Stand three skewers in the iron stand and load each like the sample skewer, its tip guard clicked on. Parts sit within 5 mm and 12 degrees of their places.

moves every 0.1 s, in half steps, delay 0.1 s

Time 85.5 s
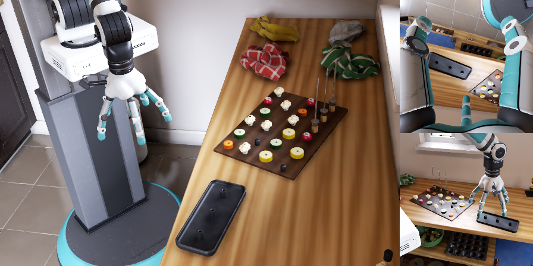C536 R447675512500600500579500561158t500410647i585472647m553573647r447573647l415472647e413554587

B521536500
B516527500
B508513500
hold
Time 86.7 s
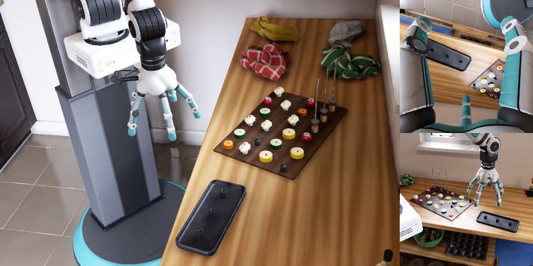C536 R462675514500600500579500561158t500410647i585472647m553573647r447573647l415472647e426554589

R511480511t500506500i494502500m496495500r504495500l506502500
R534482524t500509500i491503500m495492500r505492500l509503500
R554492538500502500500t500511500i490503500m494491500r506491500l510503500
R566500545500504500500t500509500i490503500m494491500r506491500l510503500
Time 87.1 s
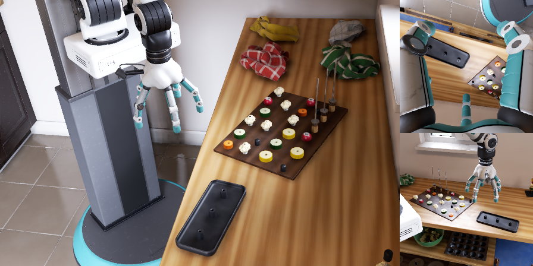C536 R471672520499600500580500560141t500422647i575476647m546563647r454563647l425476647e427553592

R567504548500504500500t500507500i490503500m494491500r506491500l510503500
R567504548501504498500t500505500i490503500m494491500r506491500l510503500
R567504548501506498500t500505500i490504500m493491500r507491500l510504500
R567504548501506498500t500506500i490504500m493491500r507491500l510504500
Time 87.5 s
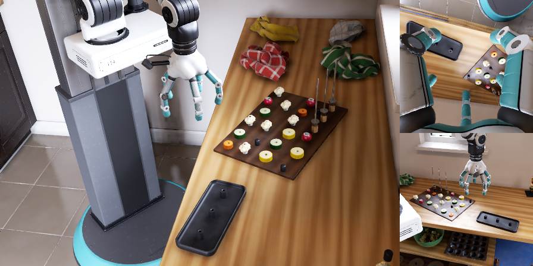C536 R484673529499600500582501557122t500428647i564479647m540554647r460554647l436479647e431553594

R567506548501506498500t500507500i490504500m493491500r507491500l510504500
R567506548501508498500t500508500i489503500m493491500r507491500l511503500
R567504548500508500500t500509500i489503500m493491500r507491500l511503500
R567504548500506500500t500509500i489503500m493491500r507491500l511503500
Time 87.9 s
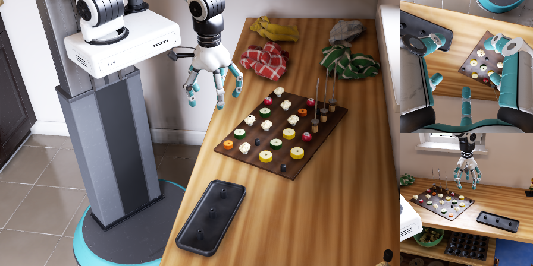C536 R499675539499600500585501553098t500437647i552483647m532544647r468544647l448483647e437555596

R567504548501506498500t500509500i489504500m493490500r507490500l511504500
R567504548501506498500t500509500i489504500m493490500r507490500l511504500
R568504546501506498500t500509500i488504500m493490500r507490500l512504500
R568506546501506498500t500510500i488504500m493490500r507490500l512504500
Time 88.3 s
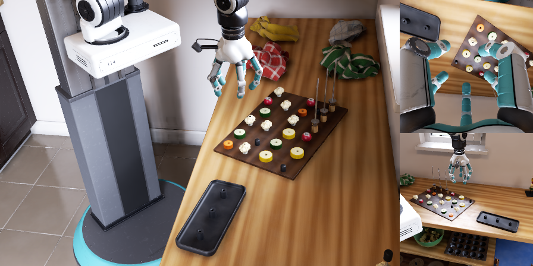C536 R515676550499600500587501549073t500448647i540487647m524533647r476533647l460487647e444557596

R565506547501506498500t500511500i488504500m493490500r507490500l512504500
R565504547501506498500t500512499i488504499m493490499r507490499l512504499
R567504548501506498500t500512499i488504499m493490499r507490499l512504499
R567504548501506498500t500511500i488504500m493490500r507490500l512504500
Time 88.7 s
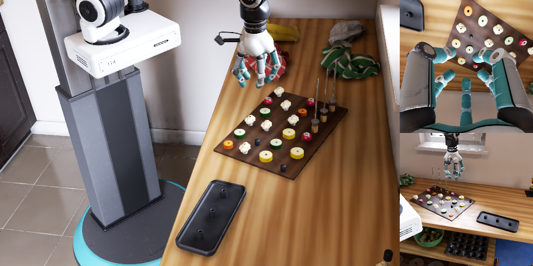C536 R530678560500600500589500545045t500462646i526492647m516521647r484521647l474492647e452560598

R567504548500508500500t500511500i489503500m494491500r506491500l511503500
R566504545500508500500t500511500i495501500m497496500r503496500l505501500
R568504546501506498500t500512500i496501499m497497499r503497499l504501499
R567504548501506498500t500512500
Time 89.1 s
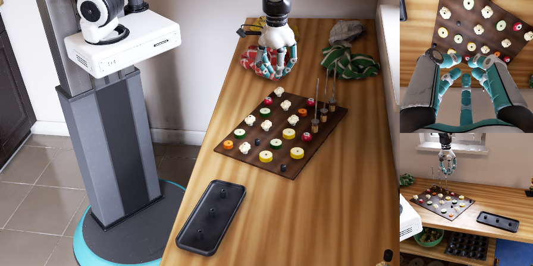C536 R545679570499600500592501540024t500476647i517494647m511514647r489514647l483494647e462565600

R567504548501506498500t500503498i492503496m495493496r505493496l508503496
R565504547501506498500t500512492i479507487m487482487r513482487l521507487
R568504546501506498500t500502501i500500501m500500501r500500501l500500501
R567504548501506498500t500506498i496502497m497496497r503496497l504502497
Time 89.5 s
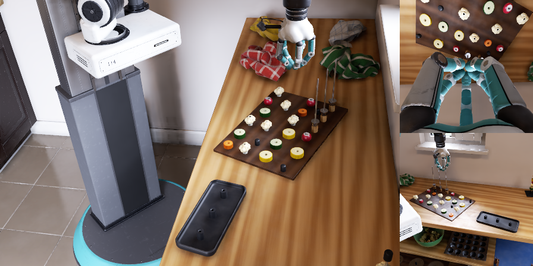C536 R560681581500600500593500536007t500485643i508496642m506508643r494508643l492496642e471572603

R567506548501506498500t500507497i494504495m495493494r505493494l506504495
R565504547500506500500t500500501i505499503m502503502r498503502l495499503
R568504546500506500500
R567504548
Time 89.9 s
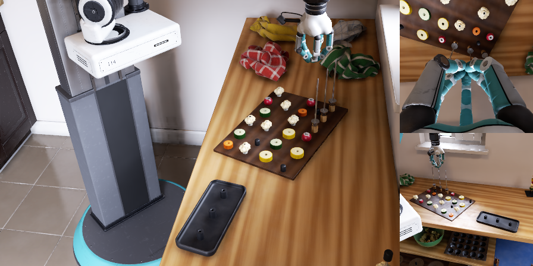C536 R575682591499600500595501531012t500485646i512495645m508511646r492511646l488495645e482582606

R567504548499502497500t500499501
R564506545m501501500r499501500
R559508542i501500500l499500500
R540512529
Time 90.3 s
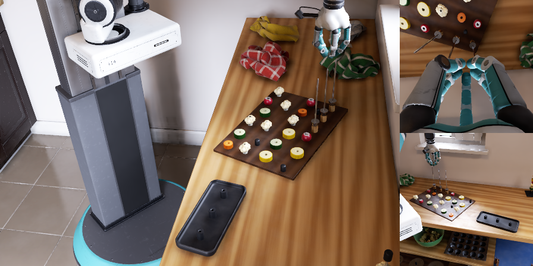C536 R590684601500600499595501530016t500484647i515495647m509512646r491512646l485495647e491596610

R521514517
R504508506
R497502501
hold
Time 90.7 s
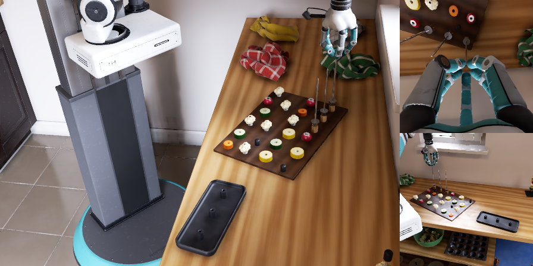C536 R593686603500600499595500530016t500484647i515495647m509513646r491513646l485495647e493601611

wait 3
R496496500
R493494502
hold
hold
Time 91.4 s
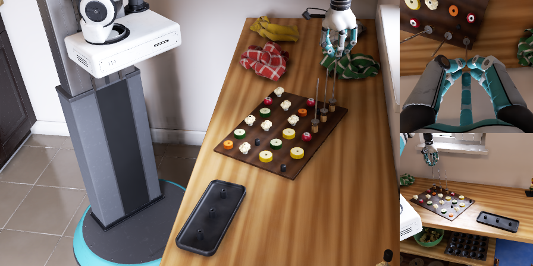C536 R593686603500600500595500530016t500484647i515495647m509513646r491513646l485495647e493600611

hold
R498508499
R498522499
R498542499
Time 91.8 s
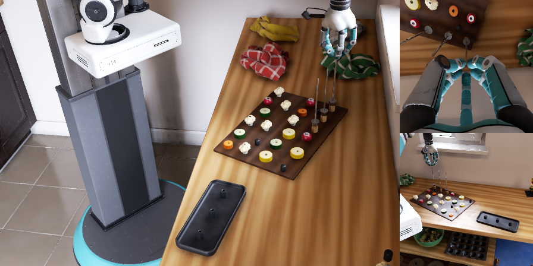C536 R593688603500600500595500530016t500484647i515495647m509513646r491513646l485495647e493601611

R499560497502502501500
R499572497
R498574499
R497570501
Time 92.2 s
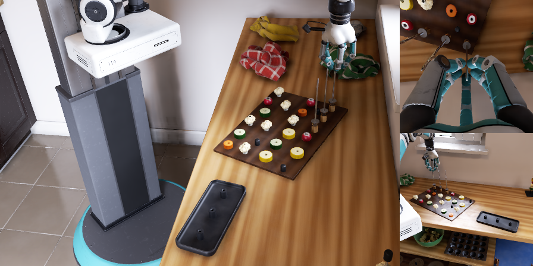C536 R593701603499600500596501530016t500484647i515495647m509513646r490513646l485495647e496609610

R497562501
R496546500
R496528500
R496510499
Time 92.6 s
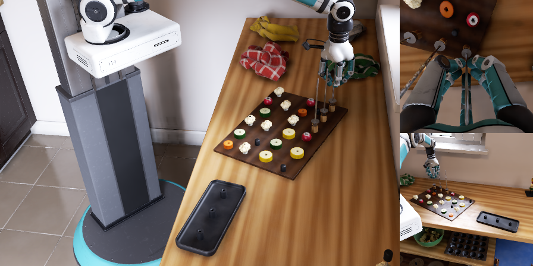C536 R593714603499600500596500530016t500484647i515495647m509513646r490513646l485495647e498615610

R496502499
hold
Rt500502500i498501500m499499500r501499500l502501500
Rt500506500i495502500m497497500r503497500l505502500
hold
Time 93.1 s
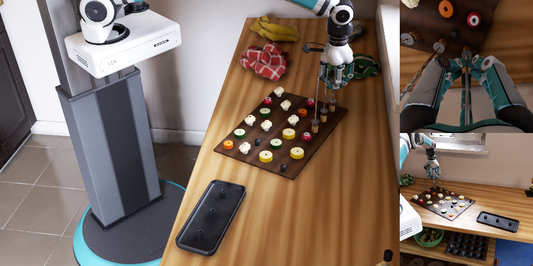C536 R593715603500600500596500530015t500485647i515495647m509512646r491512646l485495647e498615610

Rt500506500i495502500m497496500r503496500l505502500
Rt500506499i494502499m497496500r503496500l506502499
Rt500507499i493502500m497495500r503495500l507502500
Ri492502501m496494500r504494500l508502501
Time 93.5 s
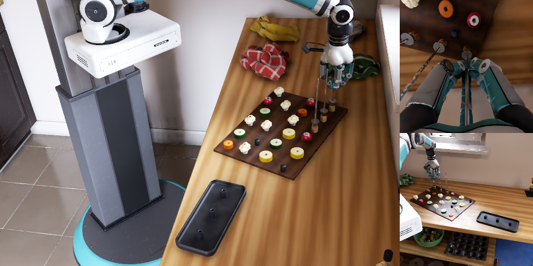C536 R593715603500600500596500530007t500490648i511497648m507510648r493510648l489497648e498615610

Rm495493501r505493501
Rt500506496i492503494m495493495r505492494l510502493
R497498501t500510493i487504488m491490489r508488489l515504488
Ri487504489m492490489
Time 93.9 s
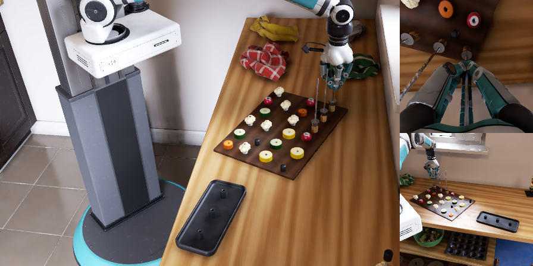C536 R593715603499600500596500530001t500493647i507498649m506507649r495508649l492498649e498615610

R497494501l512504491
R497482501i489504492
R497468501l511504493
R496442500
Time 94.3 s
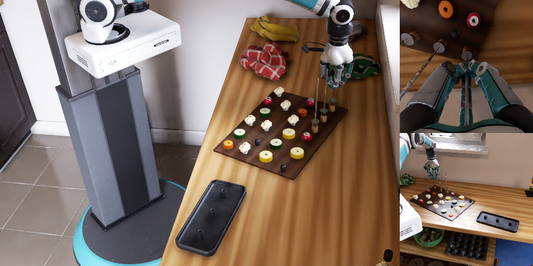C536 R593713603499600500596500530000t500493646i507497647m506506647r495507647l493498647e498614610

R496418500
R489400496t500509495i488504493m492490492r508490493l512505493
R477398489
R451414477t500511494i486504492m491489491r509489492l513505491
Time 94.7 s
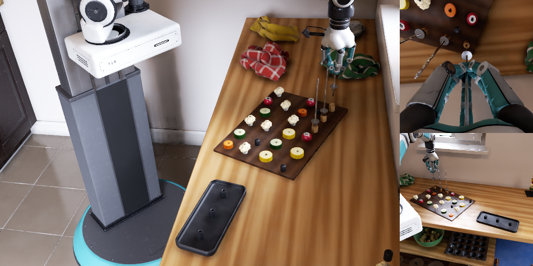C536 R592693602500600500596500530001t500493646i507498647m506507647r495508647l493498648e493601610

R426438464t500511493i485505490m490487489r510488490l514506490
R408466455t500509495i489504493m492490492r508491493l511504493
R399486450t500510494i488504492m491489491r509489492l512505492
R398500449t500508495i489504493m491490492r507490493l510504493
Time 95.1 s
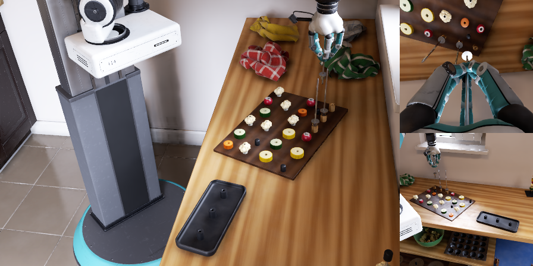C536 R576685594500600500596500530001t500494646i507498647m506507647r495508647l493498647e481581607

R398506449t500510494i488504492m490489491r508489492l512504492
R398510449t500511493i486504491m489488490r509488491l513505491
R401510446t500512493i484505490m489486489r511487490l515505491
R402510442t500510493i487504491m490488490r509489491l512505492
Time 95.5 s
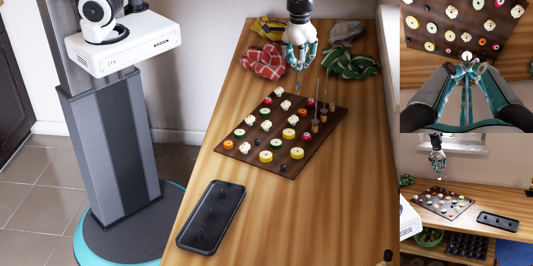C536 R555687582500600501596500530001t500494646i507499647m506507647r495508647l493499647e468570602

R404510439t500511493i485504490m489487489r510488490l513505491
R407510436t500512493r510487490l514505491
R410510433t500512493
R413510427t500511493i487504492m490488490r509489491l512505492
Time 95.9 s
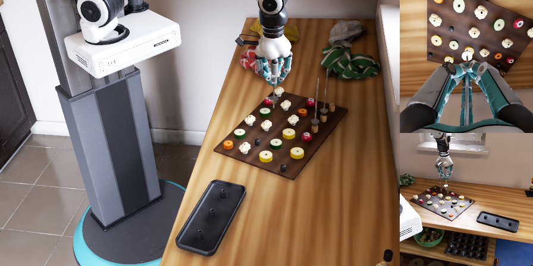C536 R535689568500600501596500530000t500494646i507499647m506507647r495508647l493499647e459564598

R417510422t500512492i486504491m489487489r510488490l513505491
R420512419498500499500t500511493i487504492m489488490r509489491l512505492
R423510418t500510494i488503493m490489491r508490493l510504494
R429510414t500511493i487504491m489488490r509489491l511504492
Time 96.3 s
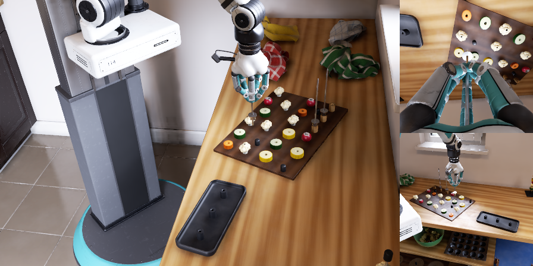C536 R518692551501600500596499530001t500495646i507499647m506507647r495509647l493499647e452562591

R432510411t500512492i485504490m488487489r510487490l513505491
R438512407i484504490m488486489
R441510404m488486488
R444510403i485504491m488486489r511487490
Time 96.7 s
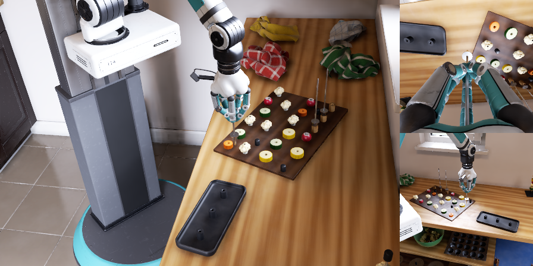C536 R503696528501600501595499530000t500495646i507499647m506507647r495509647l493499647e449564581

R447510400
R451510399
R457510397t501511493i487503491m489488490r509488491l511505493
R459510396t501512492i485503490m489487489r510487490l512505492
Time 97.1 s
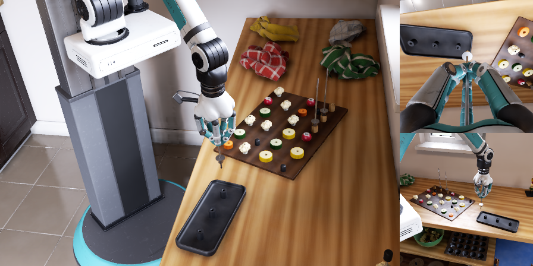C536 R494698509501600501595499530001t500495646i507499647m506507648r496509647l493499647e447570570

R461510397t501511493i486503491m489488490r509488491l511505493
R462510395t500509495i489502494m490489492r508490493l509504495
R461510397
R464510404i488502493m492491493r508491493l508504495
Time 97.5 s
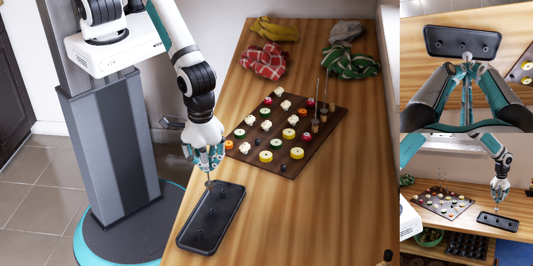C536 R486700486500600501595499530001t500494646i508499647m506508648r495509647l492499647e445581557

R469512419t500507496i487503492m491487490r509490492l509503494
R480516447t500508495r508490493
R489516472l508503495
R495508491i487502492m491490492r508491494l508504495
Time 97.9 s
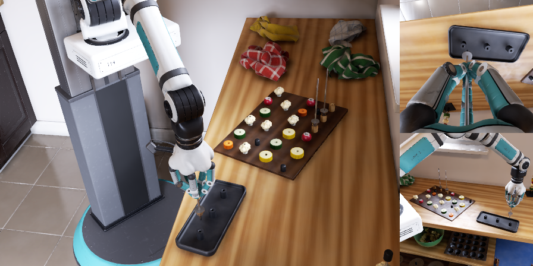C536 R481704470500600501596499530001t500494647i507499647m506507647r495509647l492499647e444589550

Ri486503491
hold
hold
hold
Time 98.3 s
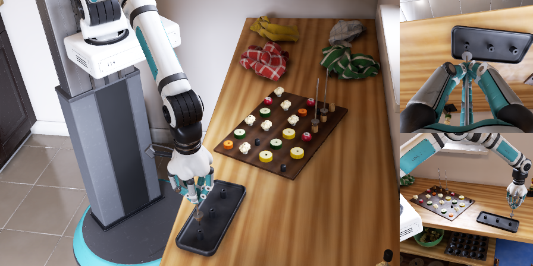C536 R481705470500600500596500530001t500494646i507499647m506507647r495509648l492499647e444589550

hold
R501498503t500509494r507491493l508502495
Rt500510494i486504491m492491493
hold
hold
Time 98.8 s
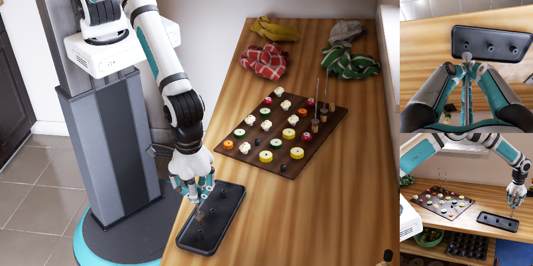C536 R481705470500600500596500530001t500494646i507499647m506507647r495509648l492499647e444589550

R498508499502500501500
R498516499501500503500
R496522499501500503500i485504490m493491494r506491494
R498524499
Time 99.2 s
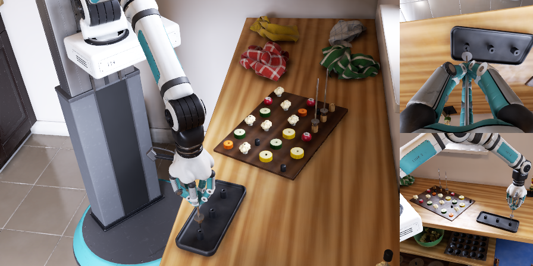C536 R481708470499600501595501530001t500494646i507499647m506507647r495509648l492499647e445592548

R497528501
R497528501
R499524502500500500500
R499520502t500507496i488503493m495493496r505494496l506501497
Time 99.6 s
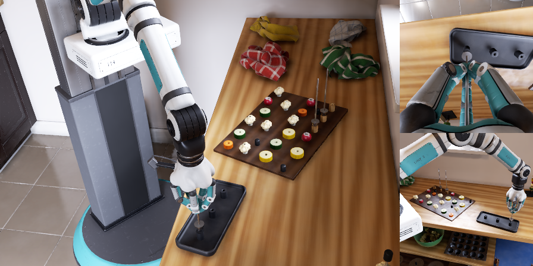C536 R481714470499600501596501530001t500494646i507500647m506508648r494509648l492499647e445596546

Rt500503499i496501498m498498499r502498499l502501499
R497502501t500499500i500499500m501500500r500501500l499500500
Ri501500500m500501500
Rt500499499m500501499r499501499
Ri501500499m500501499l499500499
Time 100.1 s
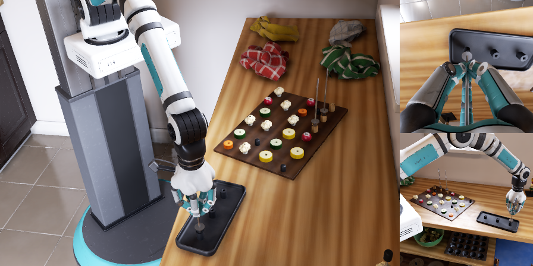C536 R481715470499600501596501530004t500493647i509498647m507509648r494510648l491498648e446596546

Rt500497499i503500499m502503499r498502499l497499499
Rt500493500i508498499m503505499r497504500l493498500
Rt500492500i508497500m502505499r497504500
Rm500502500r498502500
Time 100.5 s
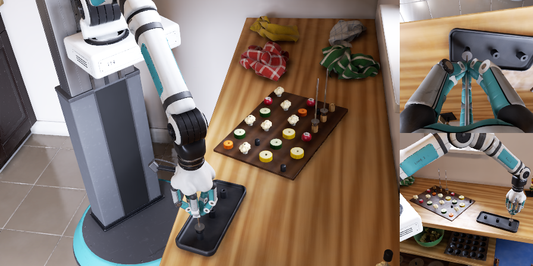C536 R481715469499600501596501530012t500488646i512498646m509512647r492512647l487497647e446596546

Ri502498501l498499500
Ri500499500
Rr500499500
Ri499500500m501500500l501499500
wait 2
R499490504
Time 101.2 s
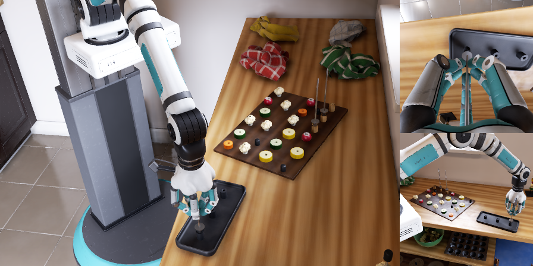C536 R481715469499600501596501530016t500484646i516495647m509513647r491513647l485495647e446596546

R499474504
R497446501
R497420501
R497400501
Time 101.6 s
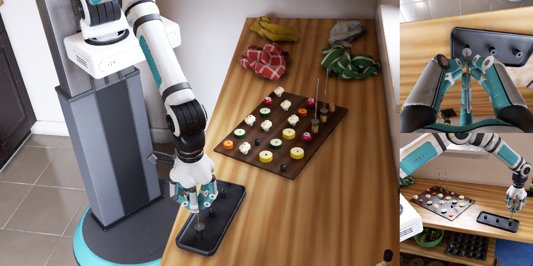C536 R481705470499600501596501530016t500484646i516495647m509513647r491513647l485495647e444591549

R499392502500502500500
R504390506500504500500
R511396515500506500500
R528412533500508500500
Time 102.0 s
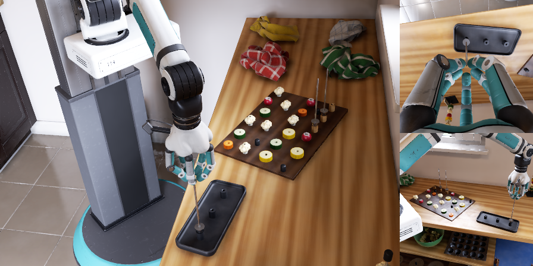C536 R482682471499600501596501527016t500484646i516495647m509513647r491513647l485495647e442580556

R544434552502508501500
R558460570502508501500
R568480578500508500500
R573496582500508500500
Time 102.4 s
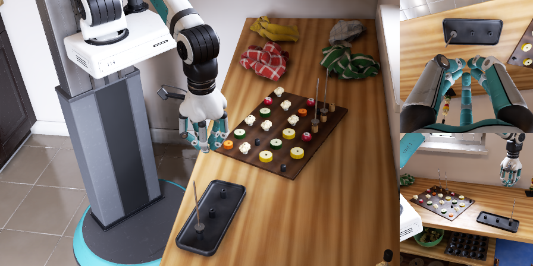C536 R494673485499600501598501521016t500484646i516495647m509513647r491513647l485495647e445573565

R570506583501508498500
R570510583501508498500
R571508582500508500500
R571508582500510500500
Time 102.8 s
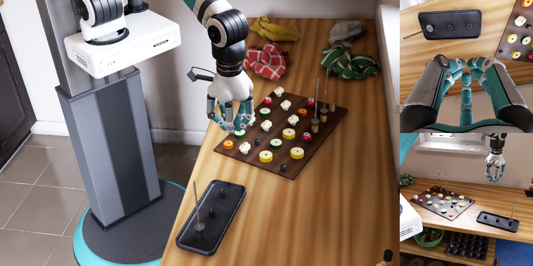C536 R510675503499600500599501515016t500484646i516495647m509513647r491513647l485495647e450570573

R570510583501510498500
R568510583501508498500
R569508581501508498500
R569508581501508498500
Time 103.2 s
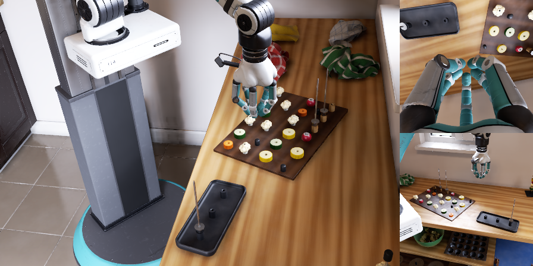C536 R526677521499600500600501508016t500484646i516495647m509513647r491513647l485495647e456570580

R571508582501508498500
R571508582500508500500
R569508581500508500500
R569510581501508498500
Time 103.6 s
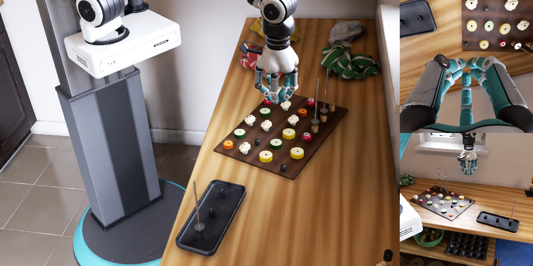C536 R542679539499600500600501502016t500484646i516495647m509513647r491513647l485495647e464572586

R569508581501508498500
R568508583501508498500
R571508582501506498500
R571510582501506498500
